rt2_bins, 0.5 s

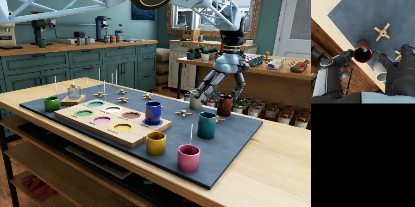R 906 -343 87, -1 0 -100, -79 61 1, 50, tips 0 -38 175, 30 111 168, 0 35 177, -30 110 168. Camera -6 -642 365, 77 54 -32, 58 -81 3

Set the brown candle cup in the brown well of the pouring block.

0 112 142 159 128 128 128 197 128 128 128 128 121 132 128 128 128 128 119 133
